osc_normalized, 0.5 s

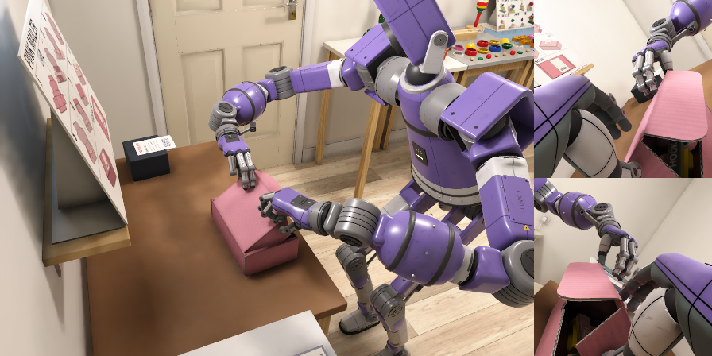R 523 -81 911, 9 62 -78, 11 77 63, 60, tips 15 10 124, 24 87 126, 6 82 126, -10 41 65. L 521 91 933, 23 -46 -86, -38 77 -51, 36, tips 15 -22 124, 23 -74 125, 6 -73 125, -10 -40 65. Base. Camera 830 690 1538, -35 -73 -59, -91 41 2

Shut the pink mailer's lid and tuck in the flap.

[0.000, 0.000, 0.000, 0.000, 0.000, 0.000, -0.21, 0.000, 0.000, 0.000, 0.000, 0.000, 0.000, 0.000, 0.000, 0.000, 0.000, 0.000, 0.000, -0.037, 0.000, 0.118, 0.220, 0.153, 0.436, 0.23, 0.000, 0.010, 0.000, 0.000, 0.000, 0.000, 0.000, 0.000, 0.000, 0.000, 0.000, 0.000, 0.000, 0.000, 0.000]
